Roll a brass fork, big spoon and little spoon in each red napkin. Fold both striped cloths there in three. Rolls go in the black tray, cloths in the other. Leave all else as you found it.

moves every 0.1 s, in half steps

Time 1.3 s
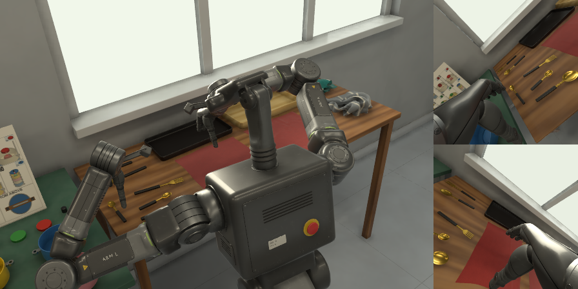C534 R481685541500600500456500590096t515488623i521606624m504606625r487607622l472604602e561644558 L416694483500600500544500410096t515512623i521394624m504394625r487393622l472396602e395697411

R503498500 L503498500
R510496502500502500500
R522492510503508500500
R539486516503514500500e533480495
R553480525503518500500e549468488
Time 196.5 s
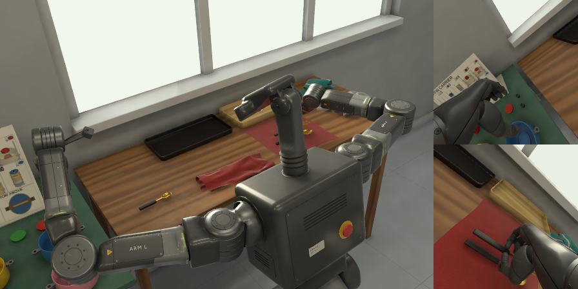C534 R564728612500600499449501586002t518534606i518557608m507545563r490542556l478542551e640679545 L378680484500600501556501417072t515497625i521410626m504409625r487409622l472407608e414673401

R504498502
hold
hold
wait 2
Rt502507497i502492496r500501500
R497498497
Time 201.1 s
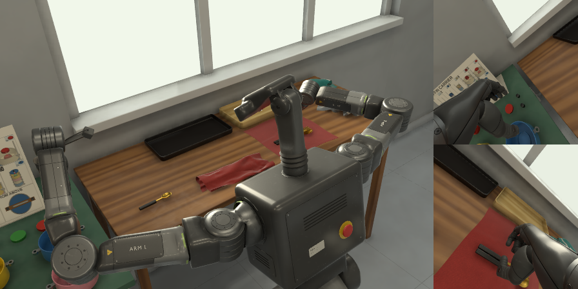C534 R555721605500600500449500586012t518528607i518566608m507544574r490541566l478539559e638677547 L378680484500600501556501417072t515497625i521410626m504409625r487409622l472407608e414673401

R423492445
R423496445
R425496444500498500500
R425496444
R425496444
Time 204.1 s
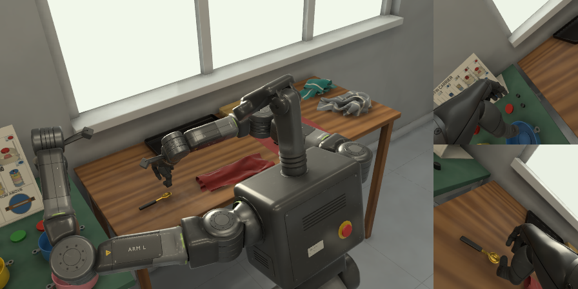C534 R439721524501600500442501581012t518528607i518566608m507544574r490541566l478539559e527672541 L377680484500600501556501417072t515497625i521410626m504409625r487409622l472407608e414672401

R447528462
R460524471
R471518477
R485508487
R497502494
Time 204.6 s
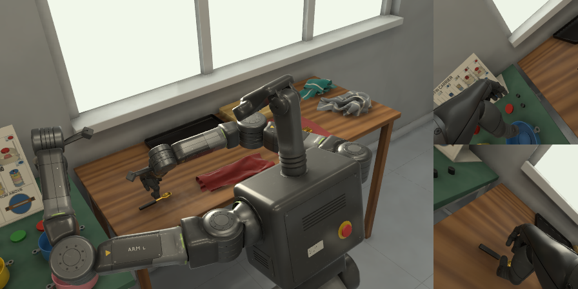C534 R431726518500600500442500581012t518528607i518566608m507544574r490541566l478539559e519675531 L377680484500600501556501417072t515497625i521410626m504409625r487409622l472407608e414672401

hold
hold
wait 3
R504498502
hold
hold
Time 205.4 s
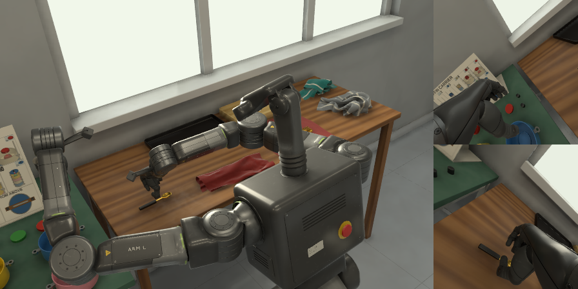C534 R431726519500600500442500581012t518528607i518566608m507544574r490541566l478539559e519675531 L377680484500600501556501417072t515497625i521410626m504409625r487409622l472407608e414672401

R504496499
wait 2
R501502499
R501506499
R503512497
R503516497
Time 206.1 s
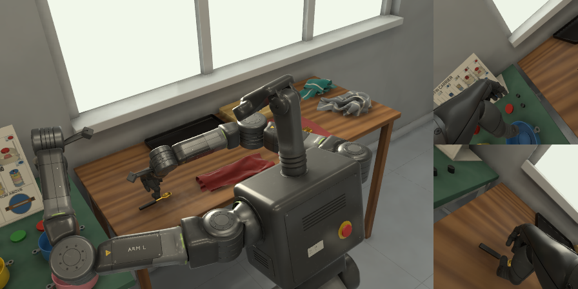C534 R431727518500600500442500581012t518528607i518566608m507544574r490541566l478539559e519676531 L377680484500600501556501417072t515497625i521410626m504409625r487409622l472407608e414672401

R504520496
R504522496501500501500
R503520497
R503520497
R503514497
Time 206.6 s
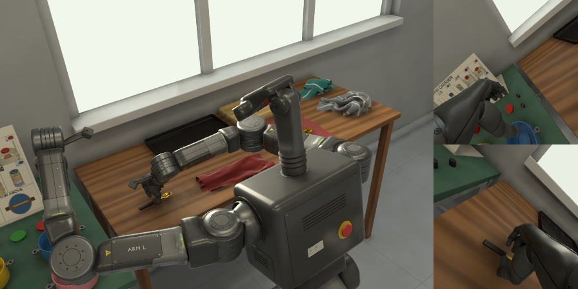C534 R431733518500600500442500581012t518528607i518566608m507544574r490541566l478539559e519679531 L377680484500600501556501417072t515497625i521410626m504409625r487409622l472407608e414672401

R503510497
hold
hold
R503498500
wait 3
R503500500
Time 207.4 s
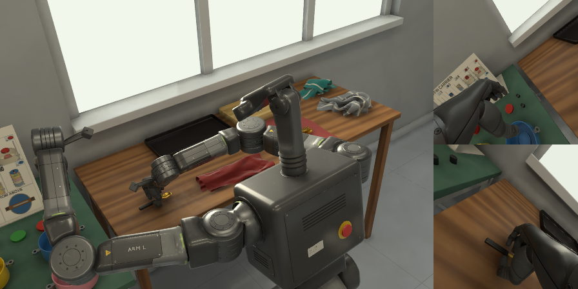C534 R431735518500600500442500581012t518528607i518566608m507544574r490541566l478539559e519680531 L377680484500600501556501417072t515497625i521410626m504409625r487409622l472407608e414672401

R503502500
R503504500
R501504499
R501504499
R503504497e497514497
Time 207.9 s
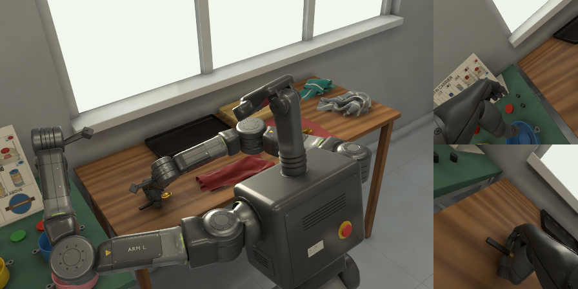C534 R431736517500600500442500581012t518528607i518566608m507544574r490541566l478539559e519680531 L377680484500600501556501417072t515497625i521410626m504409625r487409622l472407608e414672401

R503504500e499518499
R503504500e501522499
R503498500e497498497
Ri499501501e496492496
hold
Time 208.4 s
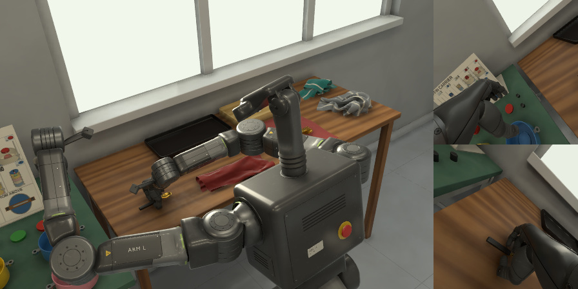C534 R431737517500600500442499581012t518528606i518566607m507544574r490541566l478539559e519682531 L377680484500600501556501417072t515497625i521410626m504409625r487409622l472407608e414673402

hold
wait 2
Rt500503500i500498501
Rt500505500i501495500
hold
Rt500503500i501495500
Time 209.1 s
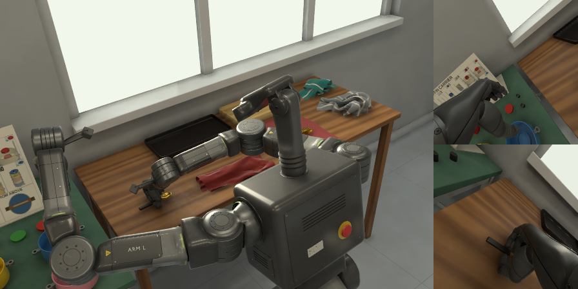C534 R431737518500600500442500581005t518532606i518561607m507544574r490541566l478539559e519682531 L377680484500600501556501417072t515497625i521410626m504409625r487409622l472407608e414673401

Ri500495500
Rt500502500
R503500500t500502500i500495500
Rt500499500i500499500
Rt500501499i500498499m500500499r500500499l501500499
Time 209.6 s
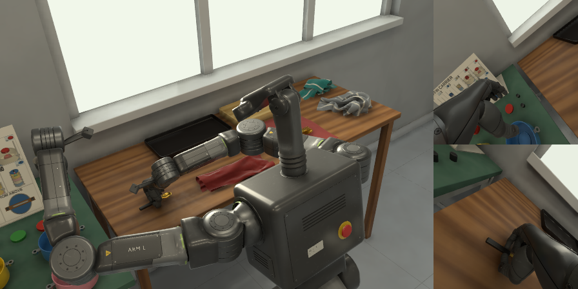C534 R431737518500600500442499581003t517533607i518558608m507544574r490541566l478539559e519682531 L377680484500600501556501417072t515497625i521410626m504409625r487409622l472407608e414673401

Rt501504497i501496497m500500497r500500497l501500497
Rt501505497
Rt501506498i501494498m500500497r500500497
Rt500505498m500500497r500500497l501500498
Rm500500497l501500498
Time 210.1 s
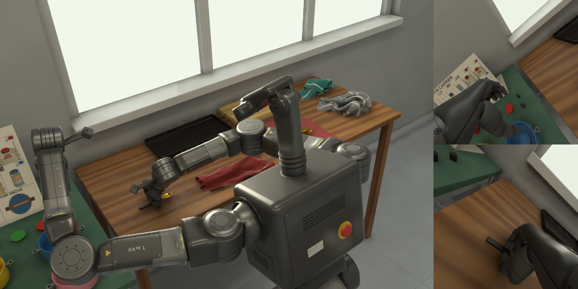C534 R431737518500600500442499581001t518534606i519557607m507544569r490541561l479539556e519682531 L377680484500600501556501417072t515497625i521410626m504409625r487409622l472407608e414673401

Rm500500497r500500497l500500498
Rm500500497r500500497l500500498
hold
Rm500500497r499501497l500501498
R503494500
R504488499
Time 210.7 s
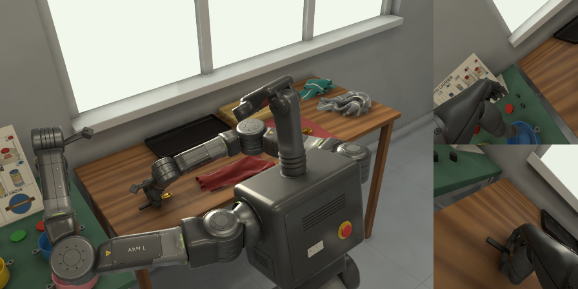C534 R431737518500600500442499581001t518534606i519557607m507544565r490541558l479540553e519681531 L377680484500600501556501417072t515497625i521410626m504409625r487409622l472407608e414673401

R503480497i501494497m500501498r500501499l500501499
R503476497
R501476499
R503478500
R506476503
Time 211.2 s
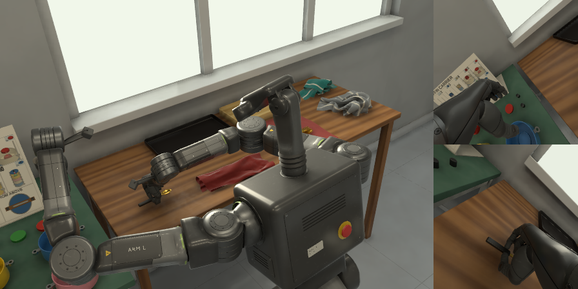C534 R431732517500600500442500581002t518534606i518557608m507545562r490542556l478541551e519679531 L377680484500600501556501417072t515497625i521410626m504409625r487409622l472407608e414673401

R510474505
R518466508
R526458514
R536454522
R547460528499500499500
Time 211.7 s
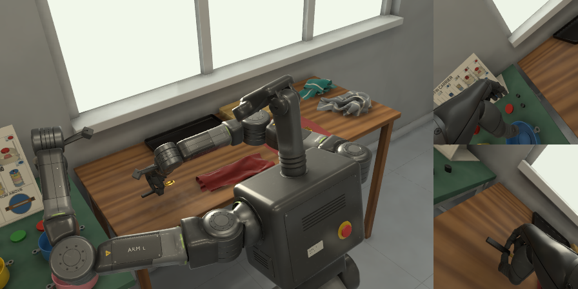C534 R436724520499600500442499581002t518534606i518557608m507545562r490542556l478541551e523674536 L377680484500600501556501417072t515497625i521410626m504409625r487409622l472407608e414673401

R558470534
R563484540
R564494541
R563496540500502500500
R565498539e553506541
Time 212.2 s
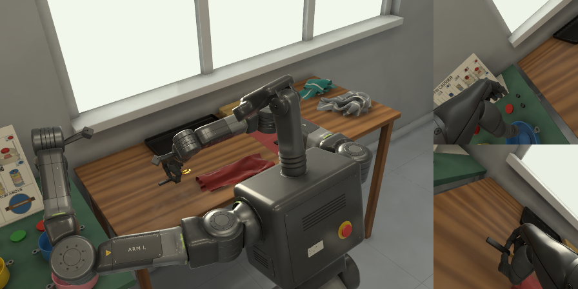C534 R450720530500600500442500581002t518534606i518557608m507545562r490542556l478541551e536672548 L377680484500600501556501417072t515497625i521410626m504409625r487409622l472407608e414673401

R566498540e557508540
R566498540
R566496540500502500500
R566498540
R564498541
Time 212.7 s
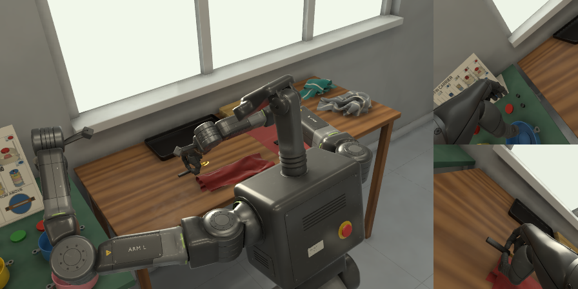C534 R465720539499600500443500582002t518534606i518557608m507545562r490542556l478541551e551672557 L377680484500600501556501417072t515497625i521410626m504409625r487409622l472407608e414673401

R564498541
R566498540500502497500
R566498540
R565498539500502500500
R566498540
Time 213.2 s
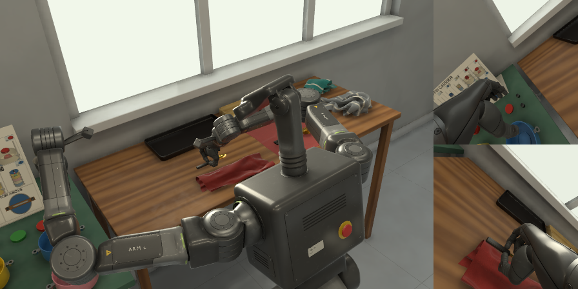C534 R480720549501600500444500583002t518534606i518557608m507545562r490542556l478541551e569673563 L377680484500600501556501417072t515497625i521410626m504409625r487409622l472407608e414673401

R566498540500502500500
R564496541
R563496540
R564498541
R565498539500502500500
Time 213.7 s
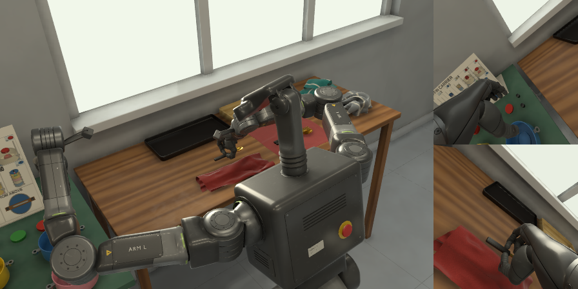C534 R496720560500600500445500583002t518534606i518557608m507545562r490542556l478541551e588673565 L377680484500600501556501417072t515497625i521410626m504409625r487409622l472407608e414673401

R566498540
R566498540
R566498540500502500500
R565498539
R563498540
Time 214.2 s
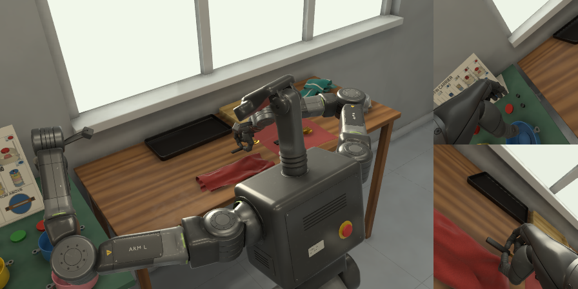C534 R512720570500600500446500584002t518534606i518557608m507545562r490542556l478541551e606675562 L377680484500600501556501417072t515497625i521410626m504409625r487409622l472407608e414673401

R564498541
R566498540500502500500
R566498540
R566498540
R564498541500502500500
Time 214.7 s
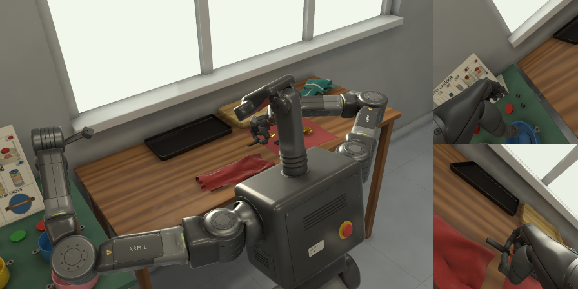C534 R528720580500600500447500585002t518534606i518557608m507545562r490542556l478541551e622676556 L377680484500600501556501417072t515497625i521410626m504409625r487409622l472407608e414673401

R563498540
R563500540
R565504539 L501498499
R565510539500502500500
R565514539
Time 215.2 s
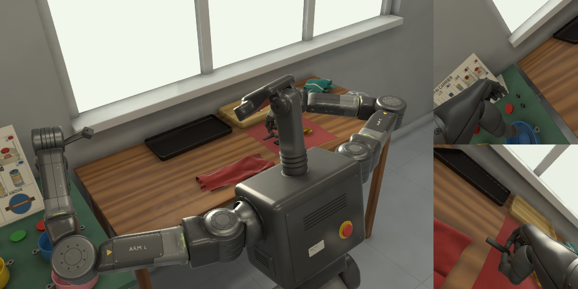C534 R544721590500600500448500585002t518534606i518557608m507545562r490542556l478541551e635677549 L377680484500600501556501417072t515497625i521410626m504409625r487409622l472407608e414673401

R560518537
R559520536t500505498i502493496r500501499l500501499
R554520532
R545516526500502500500
R536512519
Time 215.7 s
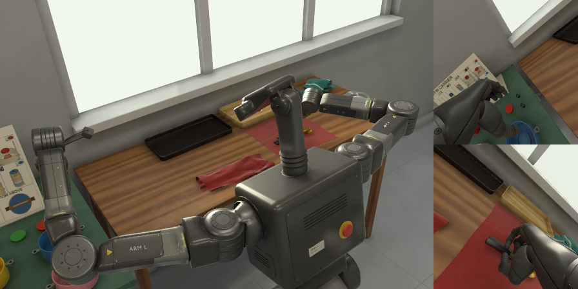C534 R558726600500600500448500586002t518534606i520557608m507545562r490543556l478542551e642678543 L377680484500600501556501417072t515497625i521410626m504409625r487409622l472407608e414673401

R522506512
hold
R503500500
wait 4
R500498497
hold
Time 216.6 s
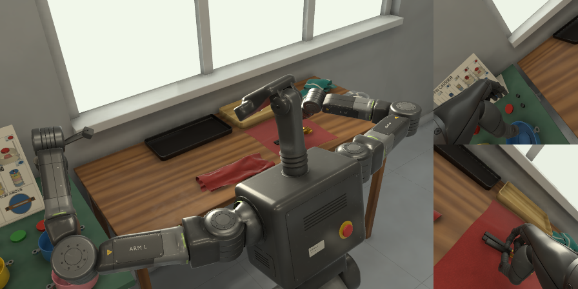C534 R562728602500600500449500586002t518534606i520557608m507545562r490543555l478542550e643679542 L377680484500600501556501417072t515497625i521410626m504409625r487409622l472407608e414673401

R499498499
hold
hold
hold
R501500499
R501502499
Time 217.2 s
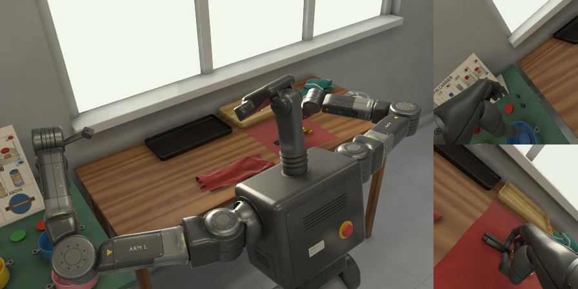C534 R561728602500600500449500586002t518534606i520557608m507545562r490543555l478542550e643679542 L377680484500600501556501417072t515497625i521410626m504409625r487409622l472407608e414673401

R501508499500502500500
R500510500
R499514499500504500500
R499514499
R499514499501504501500
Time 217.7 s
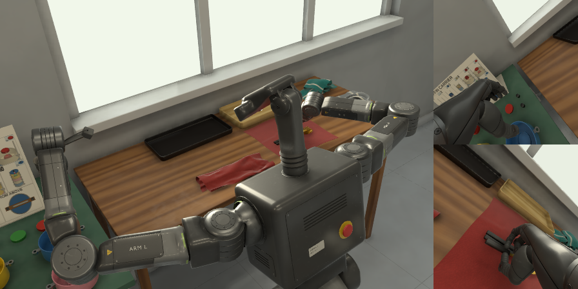C534 R561731602500600499451501587002t518534606i520557608m507545562r490543555l478542550e642679542 L377680484500600501556501417072t515497625i521410626m504409625r487409622l472407608e414673401

R500512500
R500508500t501505499
R500504500
R500502500
R500500500500502500500
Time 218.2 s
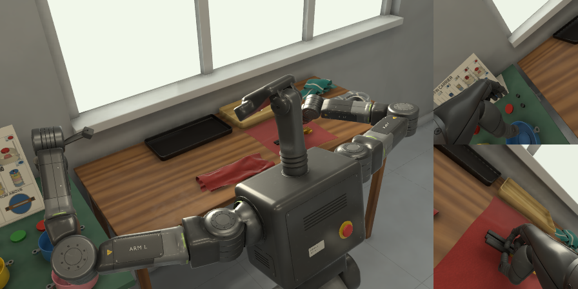C534 R561733602500600500452500588002t518534607i520556608m507545562r490543555l478542550e642680542 L377680484500600501556501417072t515497625i521410626m504409625r487409622l472407608e414673401

hold
hold
hold
Rt501503499i500497498
Rt500500499i500499500
Rt500499500i500501500
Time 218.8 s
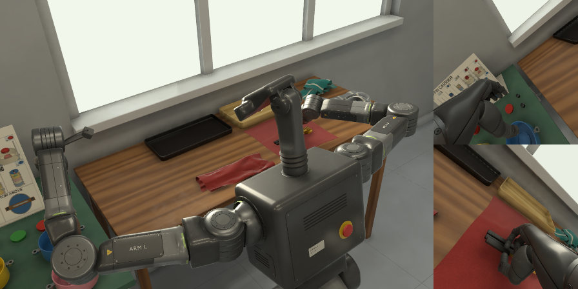C534 R561733602500600500453500588002t518533607i520557608m507545562r490543555l478542550e642680543 L377680484500600501556501417072t515497625i521410626m504409625r487409622l472407608e414673401

Rt500498500i500502500
Rt500497500i500502499
Rt500497501i500503500
Rt500497500i500505500m500499502r500499502l500499501
Rt500500499i499504500m500499506r500499504l500499503
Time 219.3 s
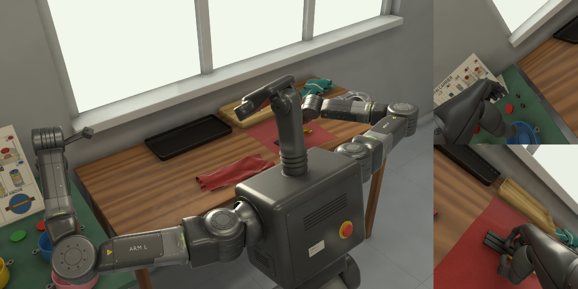C534 R561733602500600500453500588009t518529607i520562608m507544563r490542556l478542551e642680543 L377680484500600501556501417072t515497625i521410626m504409625r487409622l472407608e414673401

Rt499501499r500498507l501498506
Ri498501500m500500506l501499504
Rm499500506
Rm499500505r500500502l500500502
Rr500500502
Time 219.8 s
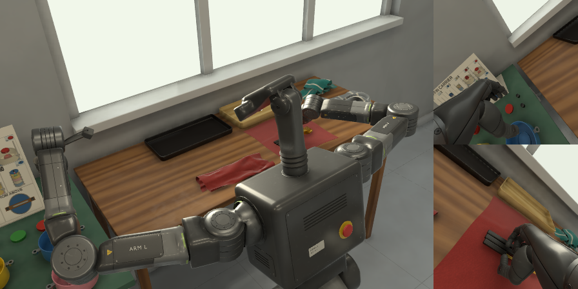C534 R561733602500600500453500588008t517530606i518564608m506543573r490540563l478540557e642680543 L377680484500600501556501417072t515497625i521410626m504409625r487409622l472407608e414673401

Rm500500502r500500502
Rr500500502l500500502
R501496499t500499500r500500502
R501490499
R500482497t500498500i500501500l501499501
R500472497t500499500
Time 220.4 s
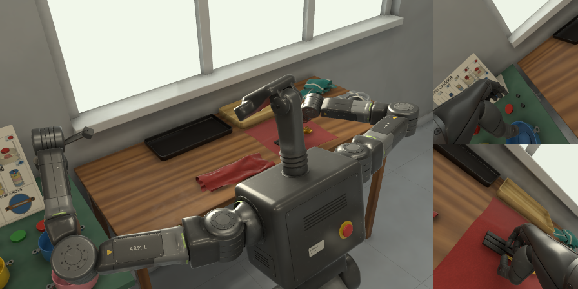C534 R561731602500600500453500588010t517529606i518564608m506543574r490540566l479539559e642679543 L377680484500600501556501417072t515497625i521410626m504409625r487409622l472407608e414673401

R501464499t500498500i500503500
R503456497
R503454494t500498500
R503450494t500498500i500502500
R505452493t499497500i499502500
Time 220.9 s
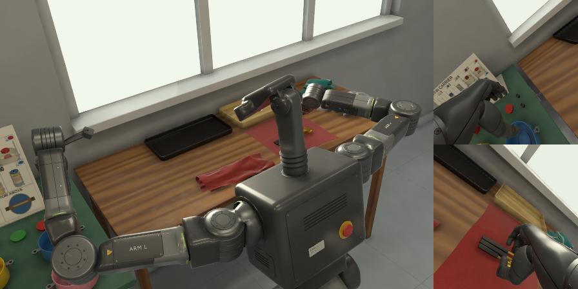C534 R561721601500600500453500588014t517526606i518568608m506543574r490540566l479539560e642678542 L377680484500600501556501417072t515497625i521410626m504409625r487409622l472407608e414673401

R505454493i499502500
R505460493t500498500i500502500
R503468494i500501500
R502476496t500499500
R500486497
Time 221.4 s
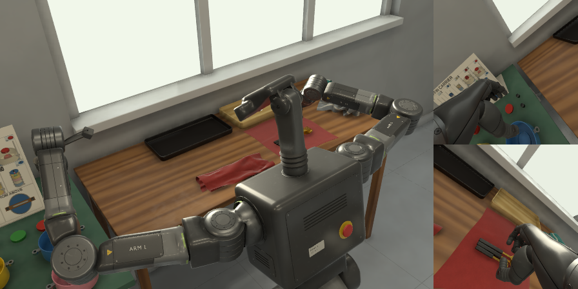C534 R562713600500600500453500588017t517524606i517570608m506543574r490540566l479539560e643677542 L377680484500600501556501417072t515497625i521410626m504409625r487409622l472407608e414673401

hold
hold
R501498499501500499500
hold
hold
hold
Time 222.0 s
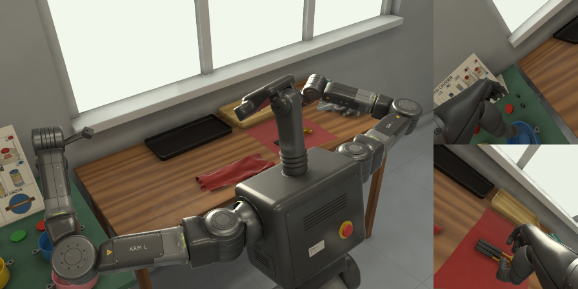C534 R562713600500600501453500588018t517524606i517570608m506543574r490540566l479539560e642677542 L377680484500600501556501417072t515497625i521410626m504409625r487409622l472407608e414673401

B500498500
B500492500
B501483500
B502472500
B502463500
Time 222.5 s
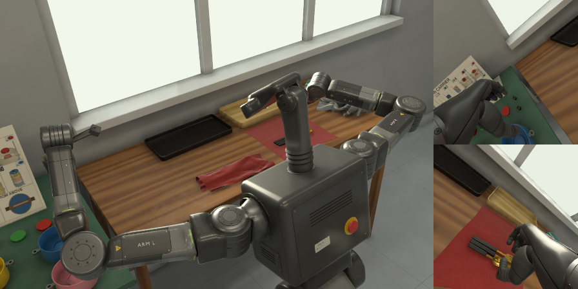C534 R566712604501600501452499588018t517524606i517570608m506543574r490540566l479539560e647677546 L382681488500600501556501417072t515497625i521410626m504409625r487409622l472407608e419673405

B502454500
B502448500
B503442501
B503437501
B504432501
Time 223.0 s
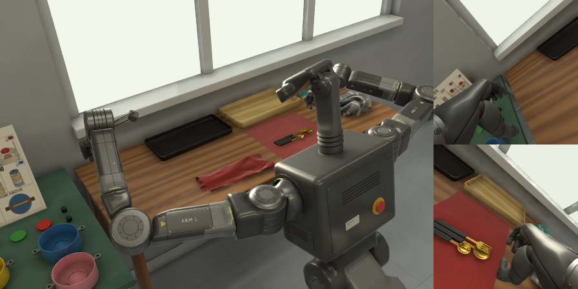C534 R588712620501600501452500588018t517524606i517570608m506543574r490540566l479539560e669677563 L404680504500600501556501417072t515497625i521410626m504409625r487409622l472407608e441673421

B504429500
B504427500
B503426500
B503429500
B503431500
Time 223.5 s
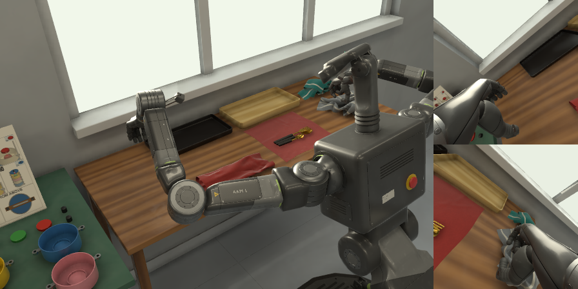C534 R618713643500600500452500588018t517524606i517570608m506543574r490540566l479539560e699677585 L435680527500600500556501417072t515497625i521410626m504409625r487409622l472407608e470673444

B504433500
B503439501
B503445500
B502451500
B502460500
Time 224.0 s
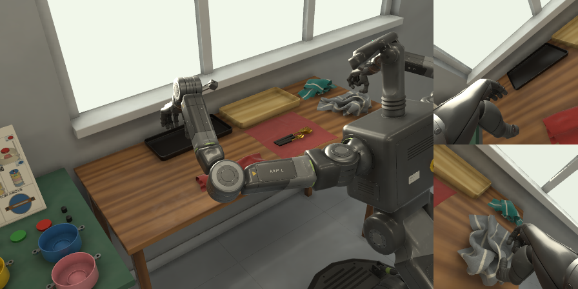C534 R643713662500600500452500588018t517524606i517570608m506543574r490540566l479539560e723677604 L459680546499600500556501417072t515497625i521410626m504409625r487409622l472407608e495673463

B502467501
B501477500
B501485500
hold
R499496496
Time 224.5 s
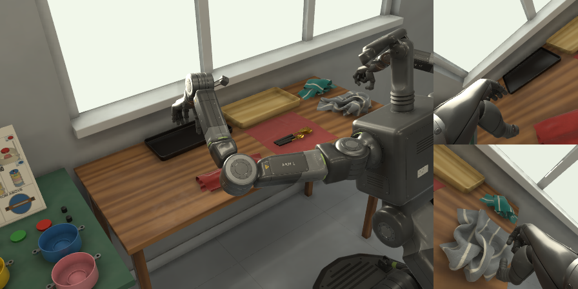C534 R651713669500600501452500588018t517524606i517570608m506543574r490540566l479539560e732677611 L468680552500600500556501417072t515497625i521410626m504409625r487409622l472407608e504673469

hold
hold
hold
hold
hold
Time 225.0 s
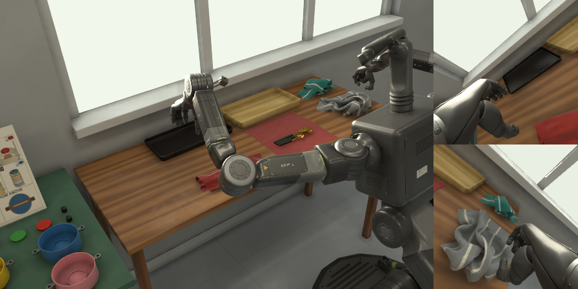C534 R651713669500600501452500588018t517524606i517570608m506543574r490540566l479539560e732677611 L467680552500600501556501417072t515497625i521410626m504409625r487409622l472407608e504673469

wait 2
R500498497
R497498494498500504500
R492500491494502508500
R485500487491504514500
R477500480485504519500
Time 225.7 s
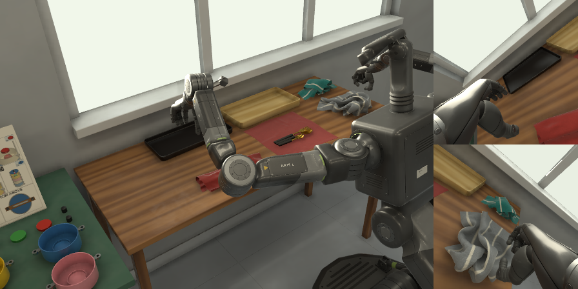C534 R649713667495600497453500588018t517524606i517570608m506543574r490540566l479539560e732677611 L467680552500600501556501417072t515497625i521410626m504409625r487409622l472407608e504673469

R473498473482506525500
R468496467477508529500
R462492464471510534500
R457488461465512539500
R455482460461516543500
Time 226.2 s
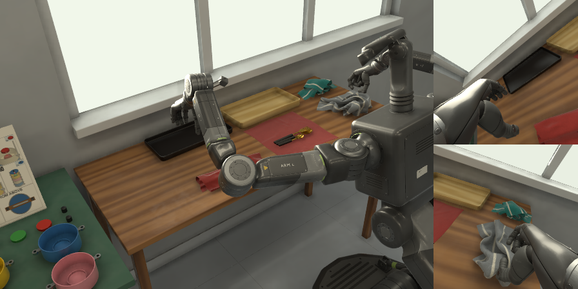C534 R639712659469592477459509591018t517524606i517570608m506543574r490540566l479539560e733678610 L467680552500600501556501417072t515497625i521410626m504409625r487409622l472407608e504673469

R453472457457518545500
R451464458451522547500
R454454461444526551500
R456446467438528554500
R460436474432530556500
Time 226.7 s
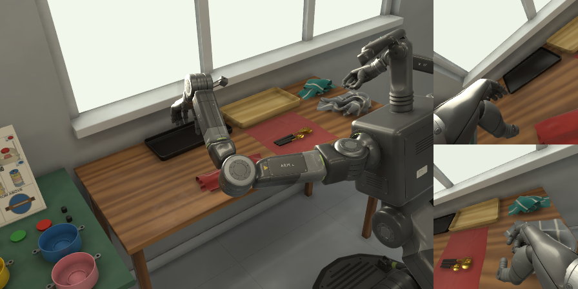C534 R627703649434560455468531590018t517524606i517570608m506543574r490540566l479539560e735678608 L467680552500600501556501417072t515497625i521410626m504409625r487409622l472407608e504673469

R467428484426532556500
R475424496419536557500
R484420509412538558500
R496424525409538558500
R506428540404540557500
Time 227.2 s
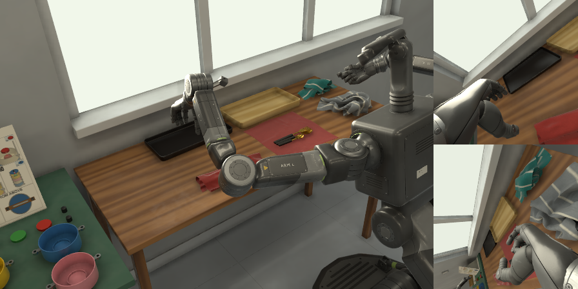C534 R619682648407490464467570564018t517524606i517570608m506543574r490540566l479539560e737678606 L467680552500600501556501417072t515497625i521410626m504409625r487409622l472407608e504673469

R519440553399540556500
R529452565395540557500
R537468574392540557500
R537484574394540556500
R529498571395538554500
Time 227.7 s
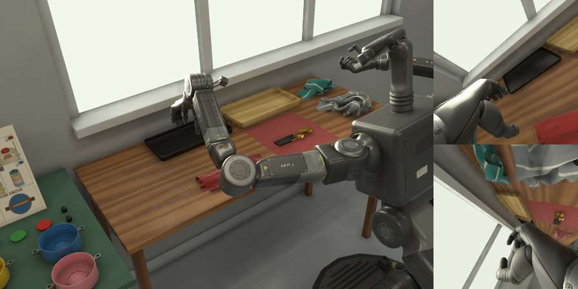C534 R626668668428442538437578502018t517524606i517570608m506543574r490540566l479539560e739678603 L467680552500600501556501417072t515497625i521410626m504409625r487409622l472407608e504673469

R512510562401534552500
R488520549404530549500
R463532531407524543500
R443546511408520535500e451514550
R432562491408516527500e444522551
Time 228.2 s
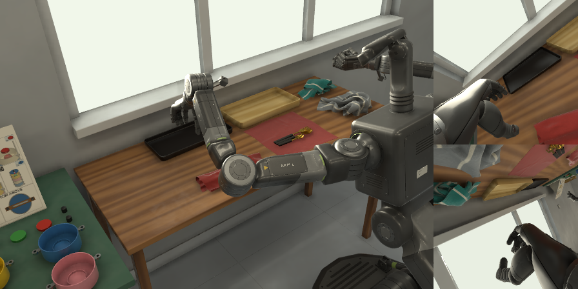C534 R624675681461471587412539474018t517524606i517570608m506543574r490540566l479539560e732680611 L467680552500600501556501417072t515497625i521410626m504409625r487409622l472407608e504673469

R429570470408512518500e441522548
R430574450410510511500e443518544
R433580429411506503500e440518541
R435578410415502496500e440520538
R444570397420498489500e443518533
